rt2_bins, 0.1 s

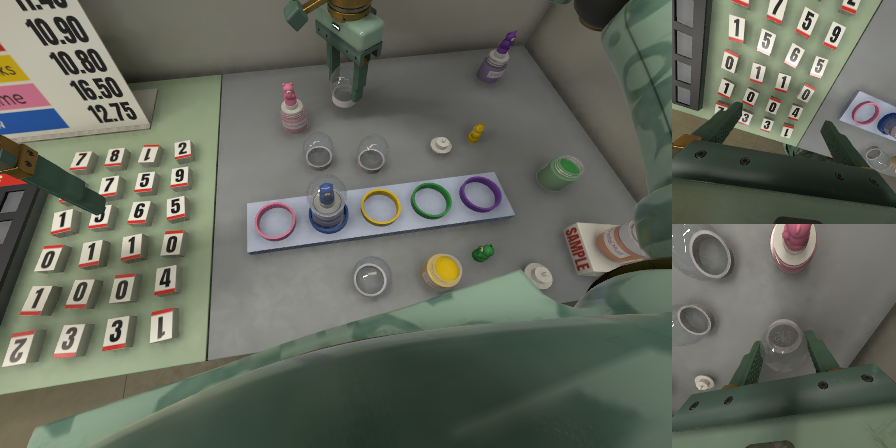R 607 -160 864, 1 0 -100, 92 39 1, 57. L 389 254 963, 1 0 -100, 1 -100 0, 110. Base. Camera 195 -17 1192, 38 -11 -92, -29 -96 0

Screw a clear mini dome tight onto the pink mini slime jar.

0 126 136 138 126 128 160 146 128 128 128 128 128 128 0 128 128 128
